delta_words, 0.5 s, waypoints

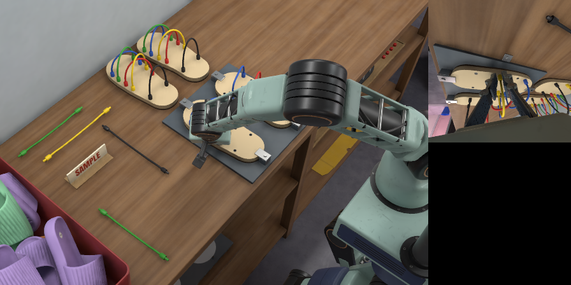R 6 1137 855, 6 88 48, -100 2 9, 15. Base. Camera 1191, 0 80 60, 100 0 0

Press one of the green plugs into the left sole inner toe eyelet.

R left 50 up 25 near 66 tipaway 2 ccw 31 tipright 9 open 11 B500500500
